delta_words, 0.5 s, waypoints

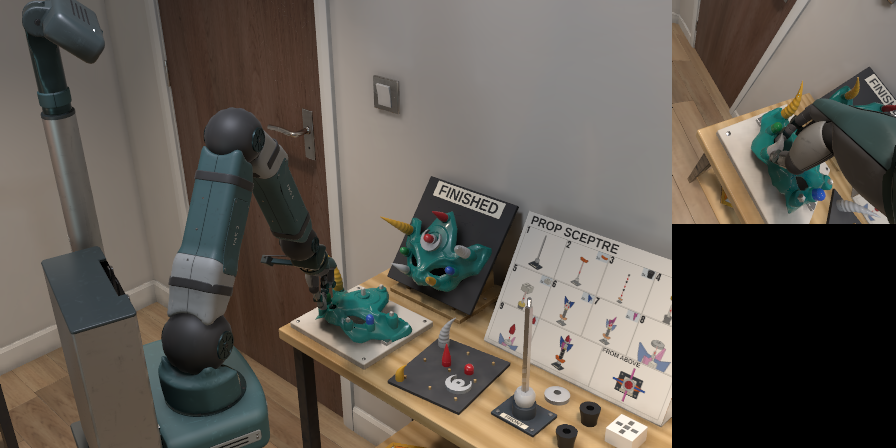R -91 1031 1649, 0 100 0, 41 0 91, 4, tips 15 33 123, 19 60 125, 7 45 63. Base. Camera 1906, -3 46 89, 100 6 0

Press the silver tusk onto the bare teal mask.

R left 1 down 1 away 1 ccw 1 tipright 1 open 8t499493500i497505500m500499505 B500500500
